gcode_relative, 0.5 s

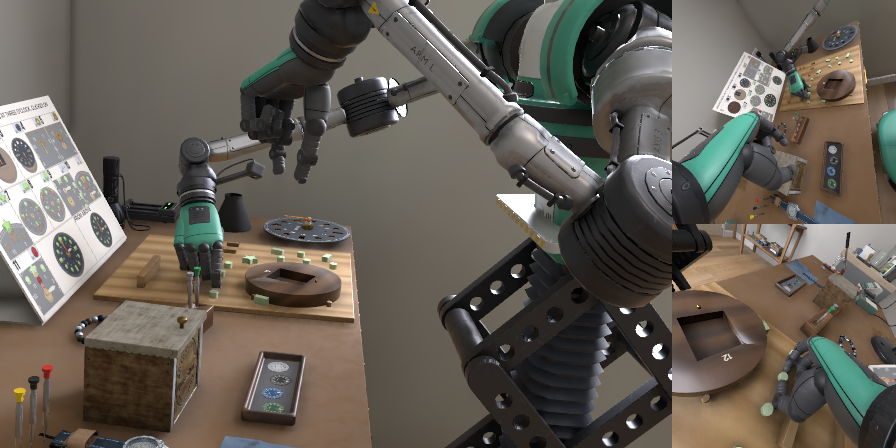R 513 -101 789, -17 -1 -99, -13 99 1, 5, tips 18 32 106, 18 60 108, 6 44 64, -10 41 57, -22 41 51. L 402 234 1062, 0 0 -100, -57 82 0, 19, tips 14 -23 124, 16 -71 127, 6 -44 74, -10 -41 63, -22 -40 58. Base. Camera 386 1011 1206, -5 -97 -26, -99 3 10

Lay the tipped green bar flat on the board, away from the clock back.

T1 G91 G1 X-8.0 Y-20.7 Z41.3 A-0.2 B-0.7 C-1.0 S11.8
T1 M100 (thumb) 0.0 -3.7 0.1
T1 M100 (index) -1.0 4.7 0.3
T1 M100 (middle) 0.0 -0.2 9.3
T1 M100 (ring) 0.5 -1.3 4.7
T1 M100 (little) 0.1 -1.8 6.7
T2 G91 G1 X9.0 Y-76.7 Z-29.9 A-2.1 B3.3 C6.0 S20.6
T2 M100 (thumb) 0.9 -1.7 -0.1
T2 M100 (ring) 0.0 0.8 2.2
T2 M100 (little) 0.4 0.9 2.3
